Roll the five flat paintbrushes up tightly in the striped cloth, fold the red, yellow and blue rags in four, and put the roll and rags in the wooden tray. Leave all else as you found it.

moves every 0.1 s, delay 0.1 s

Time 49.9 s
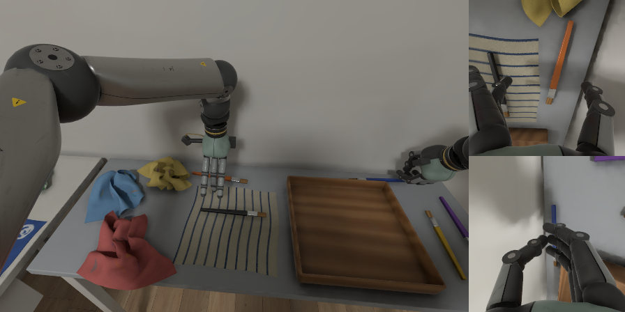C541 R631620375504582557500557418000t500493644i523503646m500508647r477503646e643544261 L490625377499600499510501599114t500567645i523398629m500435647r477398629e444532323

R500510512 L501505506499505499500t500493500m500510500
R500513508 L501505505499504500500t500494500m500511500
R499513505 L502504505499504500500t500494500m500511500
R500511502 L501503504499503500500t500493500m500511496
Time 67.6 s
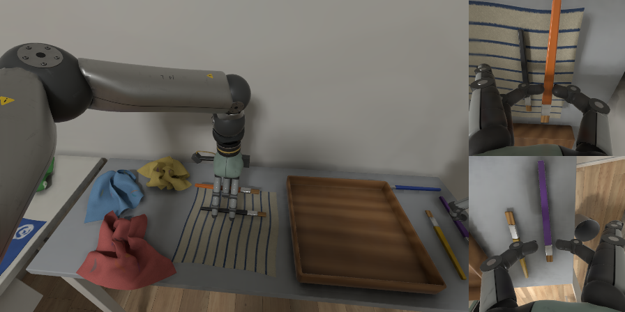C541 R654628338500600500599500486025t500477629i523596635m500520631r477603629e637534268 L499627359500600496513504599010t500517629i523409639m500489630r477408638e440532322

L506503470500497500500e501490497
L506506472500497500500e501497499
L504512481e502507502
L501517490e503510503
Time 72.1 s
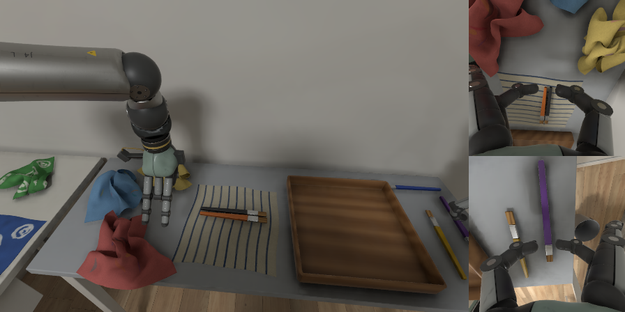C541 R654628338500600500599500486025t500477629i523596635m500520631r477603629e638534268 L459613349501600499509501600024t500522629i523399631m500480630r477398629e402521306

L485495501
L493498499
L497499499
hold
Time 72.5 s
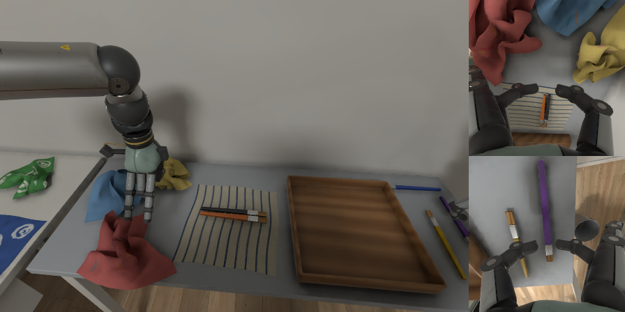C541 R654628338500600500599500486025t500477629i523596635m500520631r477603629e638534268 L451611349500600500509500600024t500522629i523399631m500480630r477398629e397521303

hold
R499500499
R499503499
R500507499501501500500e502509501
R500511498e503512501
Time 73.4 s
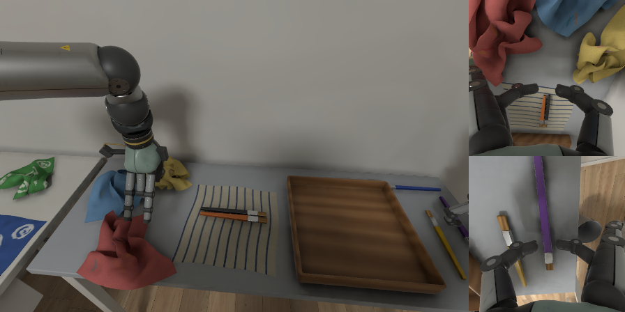C541 R655635338500600500599500485025t500477629i523596635m500520631r477603629e639539268 L451611349500600500508500600024t500522629i523399631m500480630r477398629e397521303

R498501499
hold
hold
hold
hold
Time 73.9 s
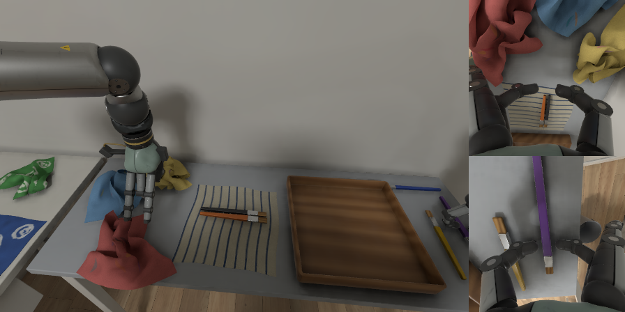C541 R655636338500600500599500485025t500477629i523596635m500520631r477603629e639539268 L451611349500600500508500600024t500522629i523399631m500480630r477398629e397521303

R499499499
R499500499
hold
R499500499
hold
R499500499
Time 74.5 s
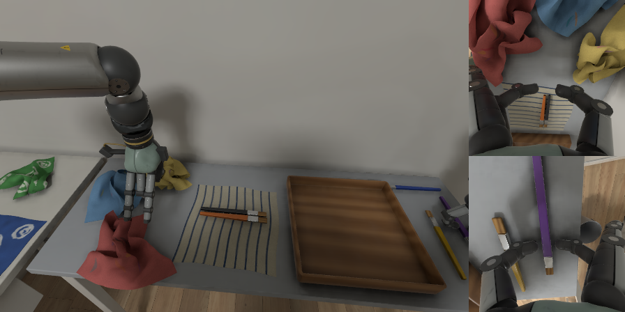C541 R655637338500600500599500485025t500477629i523596635m500520631r477603629e639540268 L451611349500600500508500600024t500522629i523399631m500480630r477398629e397521303

hold
hold
R499499499
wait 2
Rt500502500i500507494m500498500
Rt500505500m500495500
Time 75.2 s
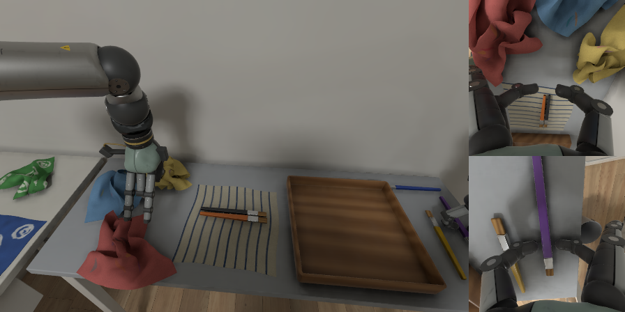C541 R654637338500600500599500485025t500477629i523596635m500520631r477603629e639540268 L451611349500600500508500600024t500522629i523399631m500480630r477398629e397521303

hold
Rt500504500m500495500
Rt500503500m500495500
Rt500503500m500495500
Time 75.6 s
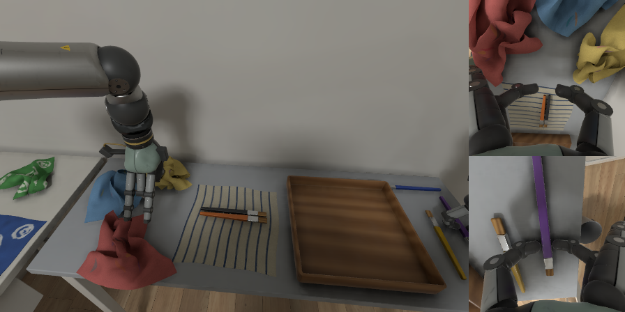C541 R654637338500600500599500485016t500482629i523600631m500515631r477603629e639540268 L451611349500600500508500600024t500522629i523399631m500480630r477398629e397521303

Rt500503500m500495500
Rt500499500m500499500
R499499499t500501499i500500499m500497498r500498502
R499500499t500502498i500497503m500495497r500494505
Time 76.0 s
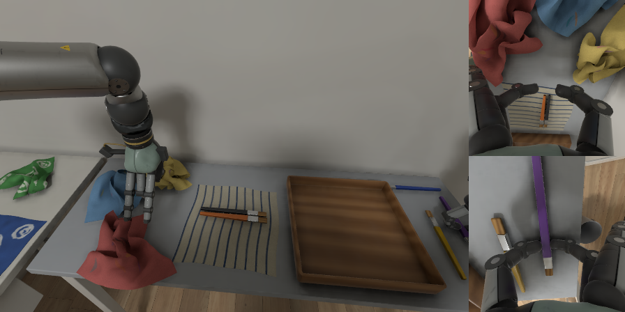C541 R655637338500600500599500485012t500483629i523601631m500512631r477603629e639540268 L451611349500600500508500600024t500522629i523399631m500480630r477398629e397521303

Rt500504498i500495504m500494497
R499500499i500495504r500494505
Ri500496503r500494505
Ri500495503r500494505
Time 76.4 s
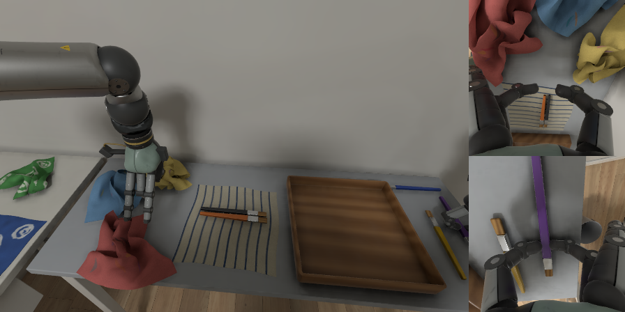C541 R654638338500600500599500485010t500484628i523595636m500511630r477596634e639540268 L451611349500600500508500600024t500522629i523399631m500480630r477398629e397521303

Ri500497502
Ri500496503
R500500499i500495503
Ri500497502
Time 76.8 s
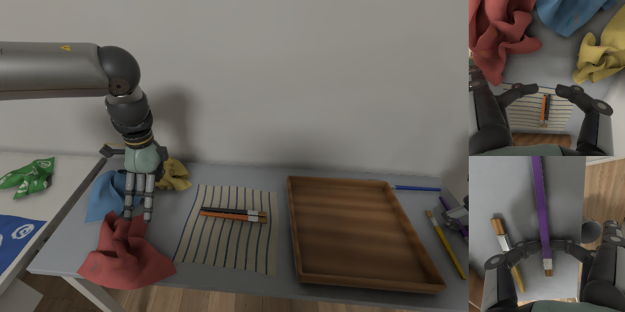C541 R655638338500600500599500485010t500484628i523591639m500511630r477591638e639540268 L451611349500600500508500600024t500522629i523399631m500480630r477398629e397521303

hold
Ri500499500
hold
hold
Ri500497502
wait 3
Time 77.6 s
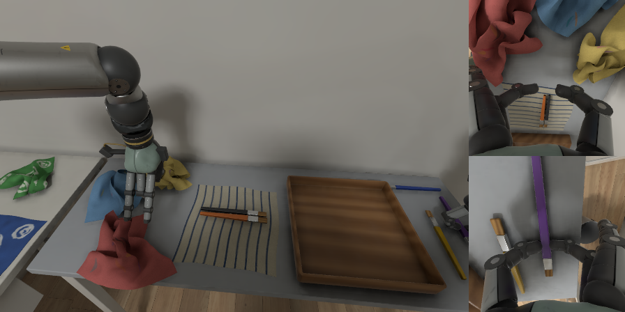C541 R655638338500600500599500485010t500484628i523585642m500511630r477591639e639540269 L451611349500600500508500600024t500522629i523399631m500480630r477398629e397521303

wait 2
R499496499
R499493499
R499491499
R499489500
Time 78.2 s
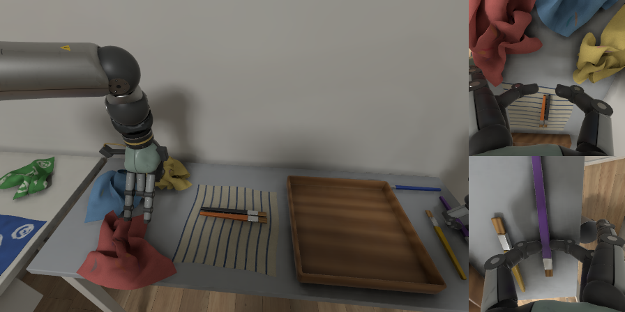C541 R655637338500600500599500485010t500484628i523583643m500511630r477591639e639540268 L451611349500600500508500600024t500522629i523399631m500480630r477398629e397521303

R499489500
R499491499
R499494499
hold
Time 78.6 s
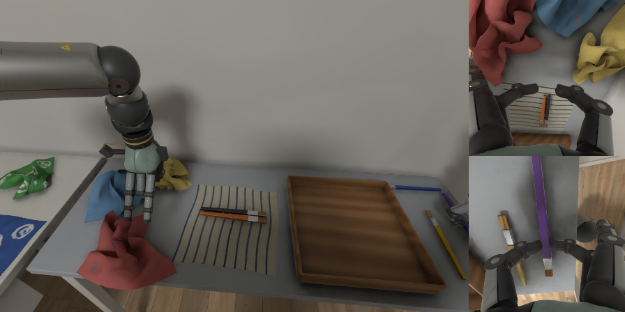C541 R655633338500600500599500485010t500484628i523583643m500511630r477591639e639538268 L451611349500600500508500600024t500522629i523399631m500480630r477398629e397521303

hold
hold
R498494499500501500500
R497488499500502500500
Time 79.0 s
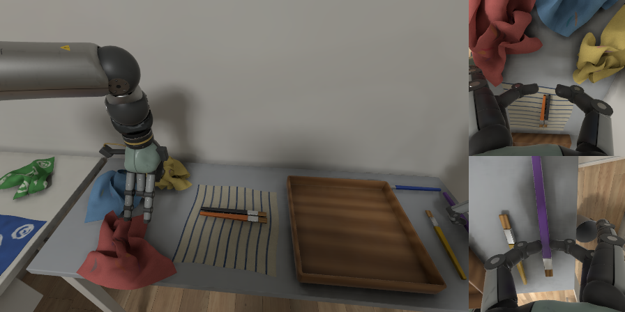C541 R655632338500600500599500485010t500484628i523583643m500511630r477591639e639538268 L451611349500600500508500600024t500522629i523399631m500480630r477398629e397521303

R494478499500503500500
R490470499500505500500
R481468500500508500500
R472472500499510500500
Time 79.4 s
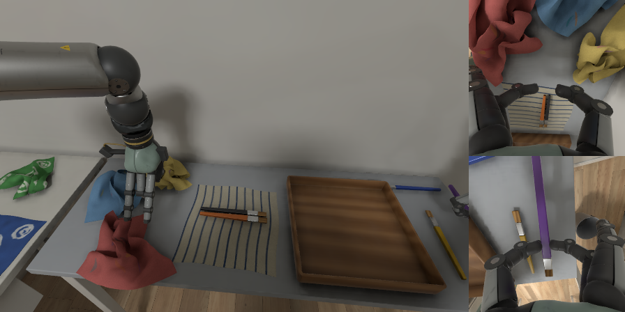C541 R651623338500600501598500478010t500484628i523583643m500511630r477591639e639535266 L451611349500600500508500600024t500522629i523399631m500480630r477398629e397521303

R464481501499513500500
R458489502499515500500
R455496502499515500500
R454498501499514500500e494495509
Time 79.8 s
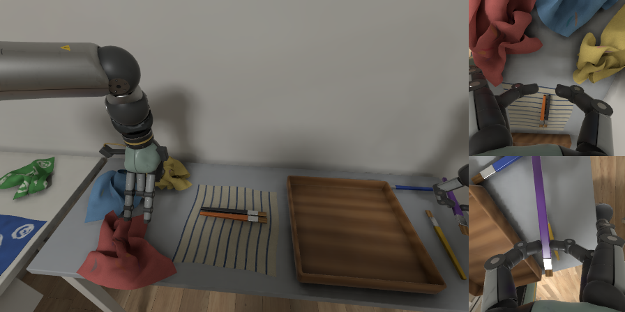C541 R635616339500600500591500459010t500484628i523583643m500511630r477591639e638532266 L451611349500600500508500600024t500522629i523399631m500480630r477398629e397521303

R455499501500514500500e493495511
R455498502500514500500e490491513
R454499501500514500500e487488516
R454499501500513500500
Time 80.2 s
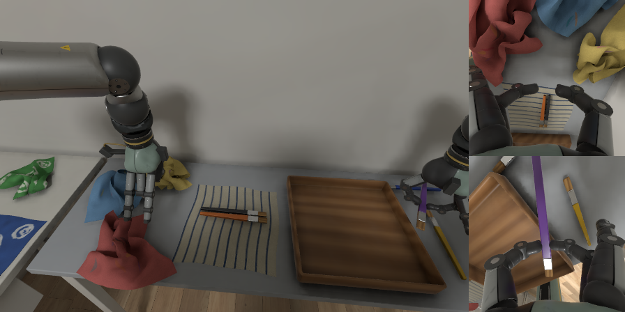C541 R615616340501600499581499441010t500484628i523583643m500511630r477591639e636529270 L451611349500600500508500600024t500522629i523399631m500480630r477398629e397521303

R455498501500514500500
R455499502499514500500
R455499502499514500500e481490521
R454499502500514500500e478485520
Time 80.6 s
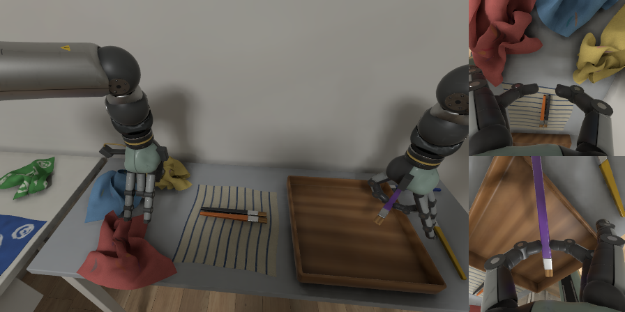C541 R596616340501600498567498426010t500484628i523583643m500511630r477591639e630527277 L451611349500600500508500600024t500522629i523399631m500480630r477398629e397521303

R454498501500514500500
R454498501500514500500
R455499502500514500500
R455499502500514500500
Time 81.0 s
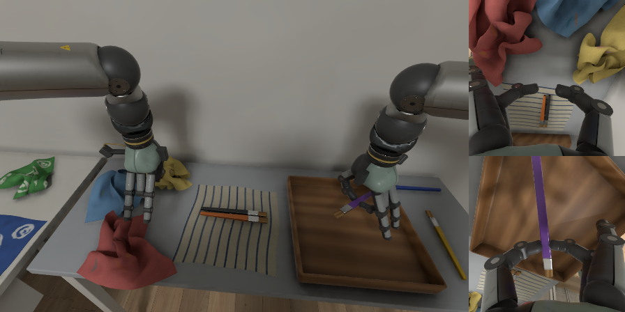C541 R576616341501600498550498413010t500484628i523583643m500511630r477591639e621522285 L451611349500600500508500600024t500522629i523399631m500480630r477398629e397521303

R455499502500514501500e473493520
R454499502500514501500e469489519
R455498502500514500500e468493520
R455499502500514500500e469500520
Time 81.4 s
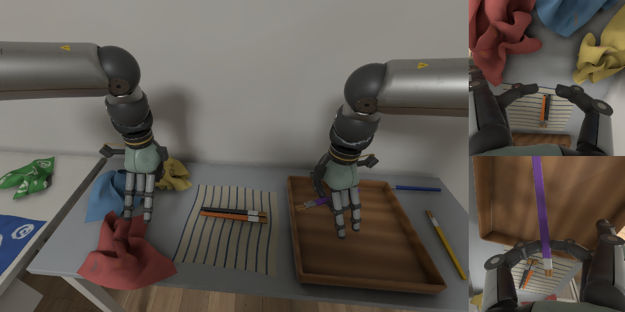C541 R556616342500600497530497405010t500484628i523583643m500511630r477591639e609520294 L451611349500600500508500600024t500522629i523399631m500480630r477398629e397521303

R456500502500513500500
R455500502500514500500
R455500501500514500500
R455502501500513500500e463500515
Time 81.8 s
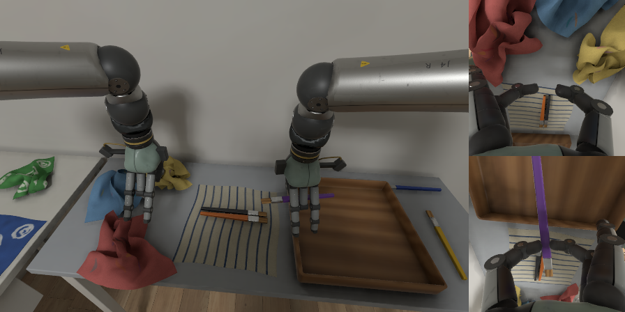C541 R536616343500600497510497401010t500484628i523583643m500511630r477591639e596520302 L451611349500600500508500600024t500522629i523399631m500480630r477398629e398521303

R455506502500511500500e460497512
R457509502500508500500e460503512
R458513502500505501500e462512513
R460516502500503501500e463515512
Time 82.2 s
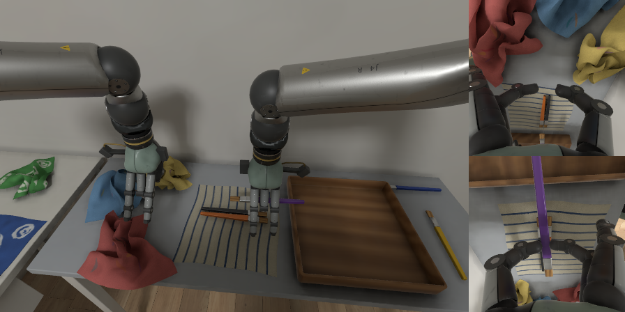C541 R516619343500600496495496400010t500484628i523583643m500511630r477591639e579520308 L452611349500600500508500600024t500522629i523399631m500480630r477398629e398521303

R465516502
R469515501500501500500
R479510500
R489506499
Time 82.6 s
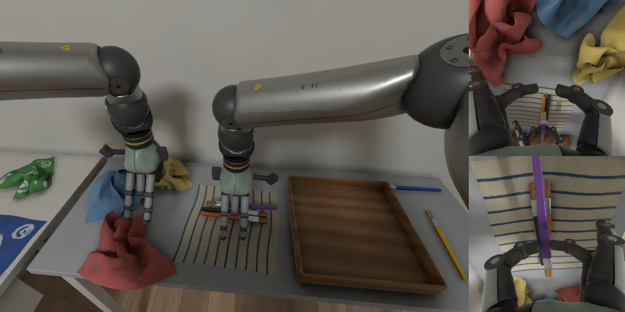C541 R501627344500600495493495400010t500484628i523583643m500511630r477591639e564526312 L452611349500600500508500600024t500522629i523399631m500480630r477398629e398521303

R496502499
hold
hold
hold
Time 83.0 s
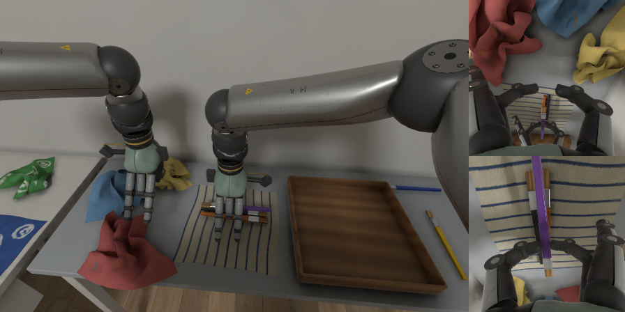C541 R499628344500600496493496400010t500484628i523583643m500511630r477591639e561528312 L452611349500600500509500600024t500522629i523399631m500480630r477398629e398521303

hold
hold
R502499499
R503499499
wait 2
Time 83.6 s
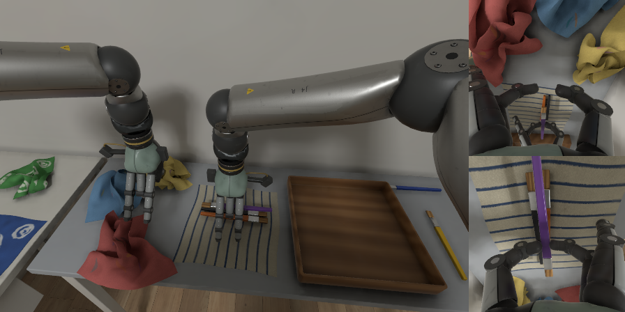C541 R500628344500600496493496400010t500484628i523583643m500511630r477591639e561528312 L452611349500600500508500600024t500522629i523399631m500480630r477398629e398521303

hold
R500501499
R499504499
R498507498
R497510498500501501500
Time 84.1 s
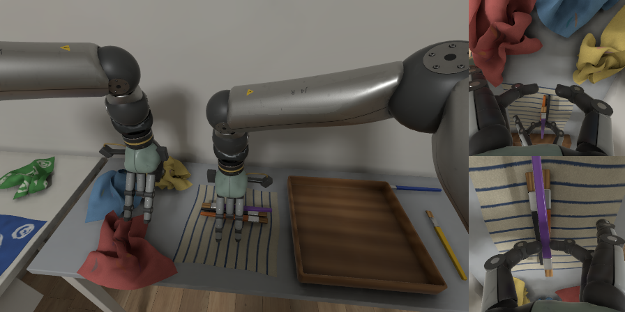C541 R499629344500600496493496400010t500484628i523583643m500511630r477591639e561528312 L452611349500600500508500600024t500522629i523399631m500480630r477398629e398521303

R497512498
R499512499
R500509499
R500505498
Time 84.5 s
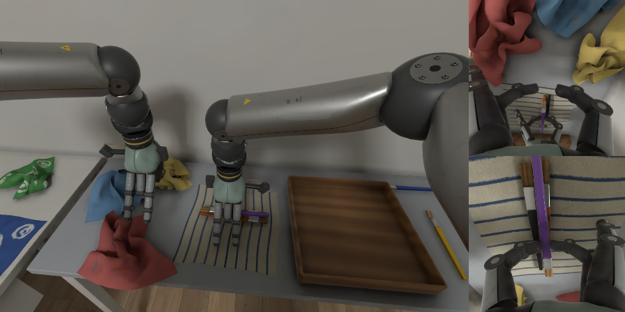C541 R498634344499600495492495400010t500484628i523583643m500511630r477591639e560532313 L452611349500600500508500600024t500522629i523399631m500480630r477398629e398521303

R501502499
R501500499
hold
hold
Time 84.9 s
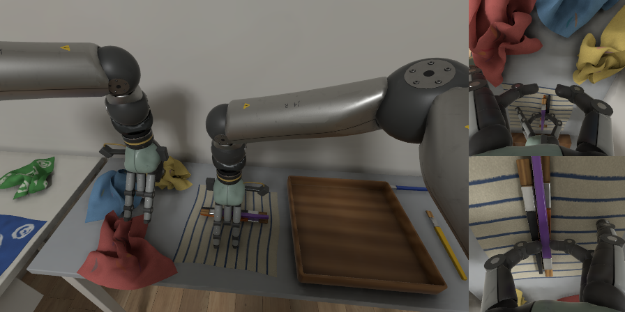C541 R498635344499600495492495400010t500484628i523583643m500511630r477591639e560533314 L452611349500600500508500600024t500522629i523399631m500480630r477398629e398521303

Rt500501500m500497499
Rt500500501m500499500
Rt500499500m500501500
hold
Rt500499499m500501499
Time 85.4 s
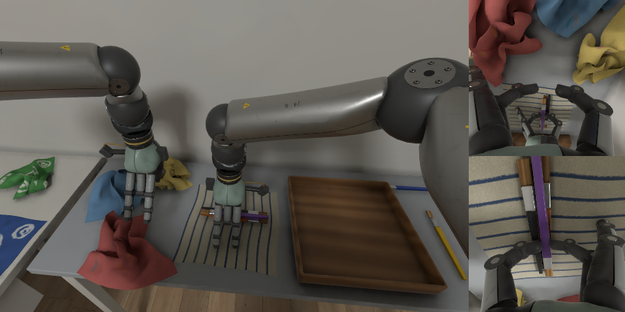C541 R498635344499600495492495400012t500483629i523583643m500512631r477591639e560533314 L452611349500600500508500600024t500522629i523399631m500480630r477398629e398521303

Rt500498499m500501499
Rt500495500i500501499m500505500r500501499
Ri500510494m500507500r500506496
Rt500498500i500513492r500507494
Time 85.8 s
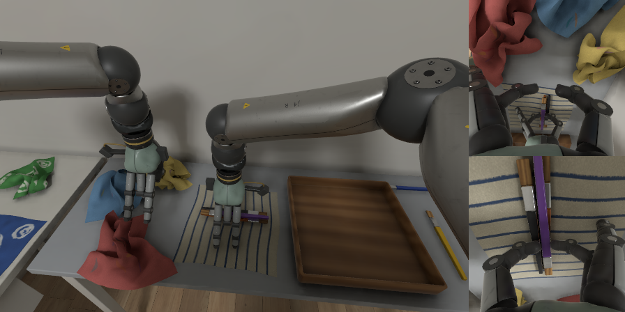C541 R498635344499600495492495400016t500481628i523583643m500514630r477591639e560533314 L452611349500600500508500600024t500522629i523399631m500480630r477398629e398521303

Ri500512492m500503500r500509493
Rr500507494
Ri500504496
Ri500504496
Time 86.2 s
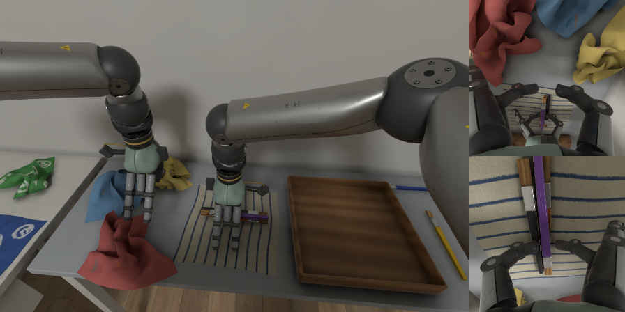C541 R498635344499600495492495400023t500479628i523597634m500519630r477601631e560533314 L452611349500600500508500600024t500522629i523399631m500480630r477398629e398521303

Rr500503497
Ri500506495
hold
hold
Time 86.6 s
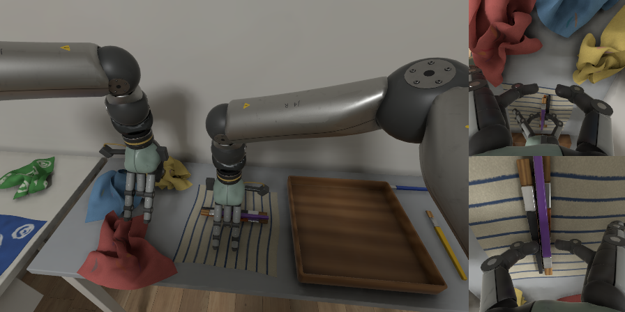C541 R498635344499600495492495400023t500479628i523598633m500519630r477599632e560533314 L452611349500600500508500600024t500522629i523399631m500480630r477398629e398521303

R501494499
R501488499
R501477498
R502468498
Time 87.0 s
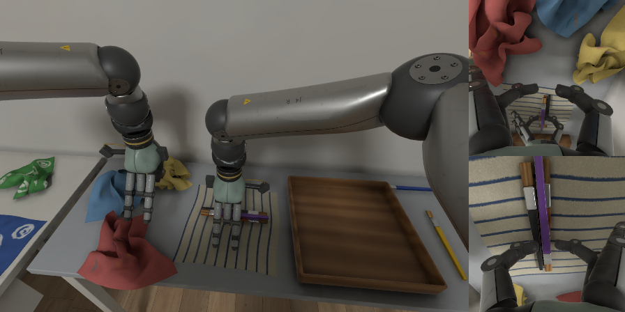C541 R498632344499600495492495400023t500479628i523602630m500519630r477600632e560531313 L452611349500600500508500600024t500522629i523399631m500480630r477398629e398521303

R511464497500498500500
R522467496500496500500
R534477495500491500500e528480490
R542488495500486500500e533484490
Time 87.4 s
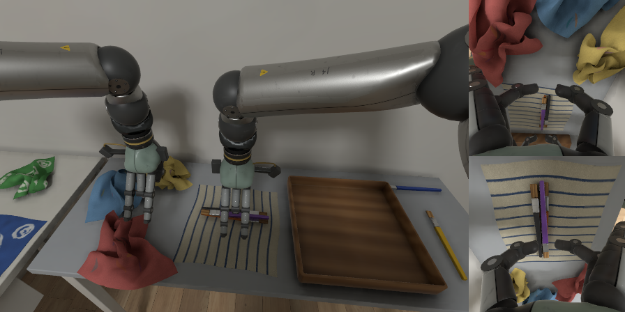C541 R505618343499600496496496400023t500479628i523602630m500519630r477600632e566523310 L452611349500600500508500600024t500522629i523399631m500480630r477398629e398521303

R546495494500485500500e536490490
R547498494500485500500e538493489
R547500494500486500500e536495488
R548499494500486500500e536495486
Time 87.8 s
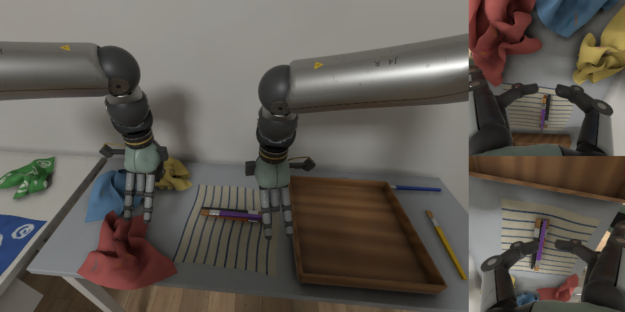C541 R524616341500600496519496402023t500479628i523602630m500519630r477600632e582517306 L451611349500600500508500600024t500522629i523399631m500480630r477398629e398521303

R548500493500486500500e535496484
R548500494500486500500e534496482
R548500494500486500500e532497481
R548499494501486500500e531498480
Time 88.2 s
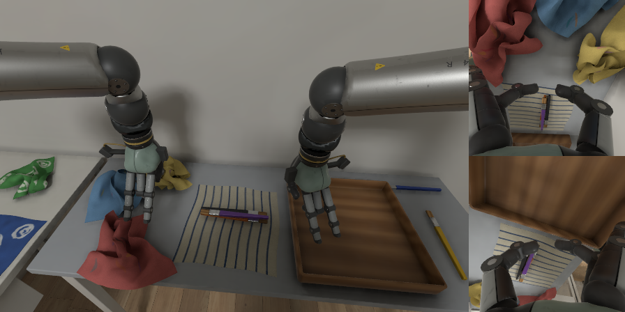C541 R545616340500600497539497408023t500479628i523602630m500519630r477600632e598515299 L451611349500600500509500600024t500522629i523399631m500480630r477398629e397521303

R548499494501486500500e530499480
R548499494500486500500e528500480
R546500494500486500500e528507481
R547500494500486500500e530512480
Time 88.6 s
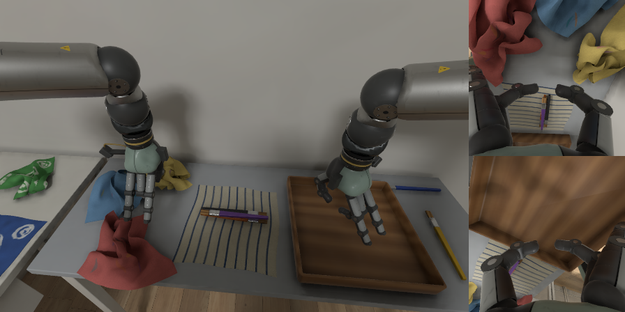C541 R566616338500600498558498418023t500479628i523602630m500519630r477600632e612514289 L451611349500600500508500600024t500522629i523399631m500480630r477398629e397521303

R547499494500486500500
R548499494501486500500
R548500494501486500500
R546500494500486500500
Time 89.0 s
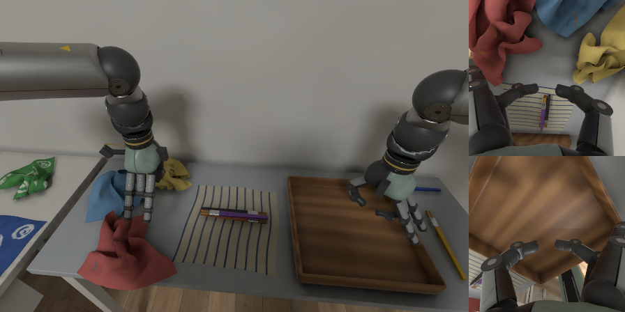C541 R587616336500600499574499432023t500479628i523602630m500519630r477600632e624518279 L451611349500600500508500600024t500522629i523399631m500480630r477398629e397521303

R545499494500486499500
R546499495501486499500
R547499495501486500500
R546500494500486500500e513512484
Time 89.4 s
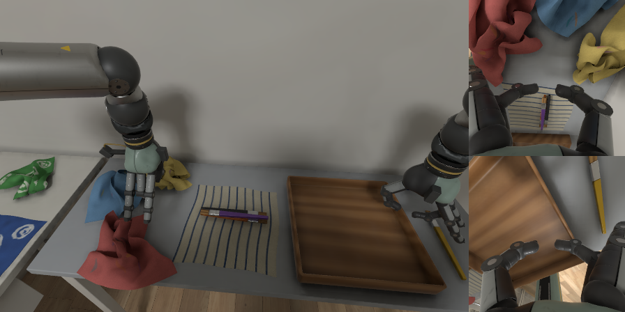C541 R607616335500600499586500449023t500479628i523602630m500519630r477600632e633521269 L451611349500600500508500600024t500522629i523399631m500480630r477398629e397521303

R547500494500485500500e511511486
R546501494501485500500e508507488
R543504495501485500500
R536510495501487499500e506511495
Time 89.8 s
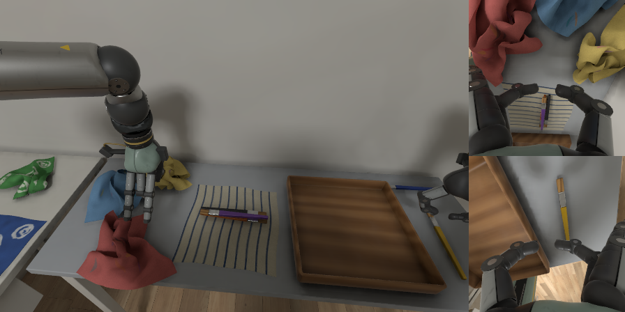C541 R628616333499600500595501469023t500479628i523602630m500519630r477600632e638525262 L451611349500600500509500600024t500522629i523399631m500480630r477398629e397521303

R525519496500490499500e506517500
R514527497500493499500e505520504
R505523499e503516505
R500513499501499500500e502511503
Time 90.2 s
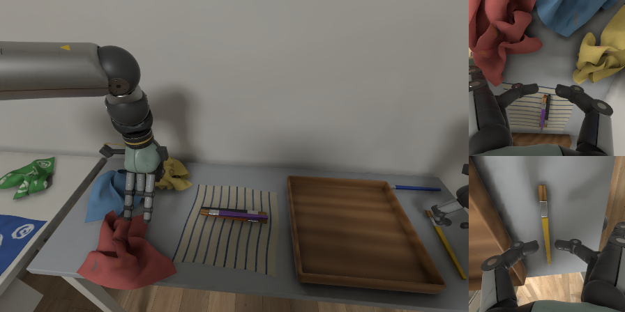C541 R638626332500600500598500483023t500479628i523602630m500519630r477600632e641532260 L451611349500600500508500600024t500522629i523399631m500480630r477398629e397521303

R499505498
hold
hold
hold
